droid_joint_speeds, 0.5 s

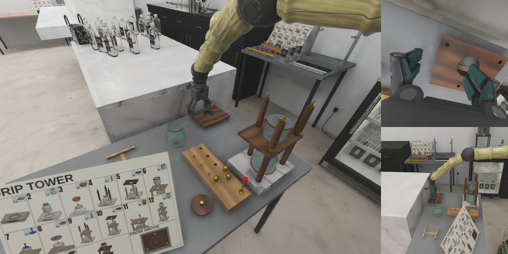R joints 93 16 -30 53 40 -48 159, 841 -644 833, 0 -1 -100, -43 -90 1, 96. Torso joints 820. Camera 480 78 1382, 39 -67 -64, -87 -50 0

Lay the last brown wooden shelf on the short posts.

[-0.13, 0.03, 0.02, -0.13, 0.02, 0.00, 0.05, 0.14, 0.000]
